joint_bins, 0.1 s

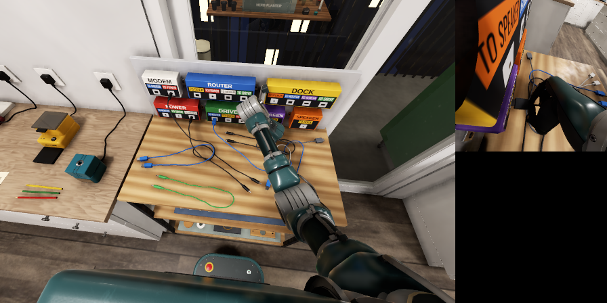R joints 36 0 -27 68 -20 -105 130, 624 -126 43, 37 2 -93, -26 -96 -12, 0, tips 15 38 106, 19 52 108, 6 45 62, -10 43 56, -22 42 50. Torso joints 758. Base. Head 6 57. Camera 122 5 665, 54 5 -84, 10 -100 0

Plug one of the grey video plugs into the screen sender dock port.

129 128 128 128 128 128 127 0 128 128 128 128 128 128 128 128 128 128 128 128 128 128 128 128 128 128 128 128 128
